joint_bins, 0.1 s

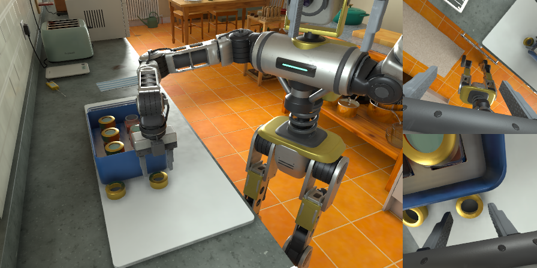R joints 77 43 -79 96 -99 93 -12, 470 -196 68, 0 -1 -100, -90 43 0, 63. L joints 163 20 -132 73 -28 108 -144, 369 163 480, 0 0 -100, 0 -100 0, 110. Torso joints 471. Base. Camera 878 343 615, -62 -56 -54, -67 74 -1

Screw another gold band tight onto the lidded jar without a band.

127 128 128 128 127 127 128 145 128 128 128 128 128 128 128 255 128 128 128 128
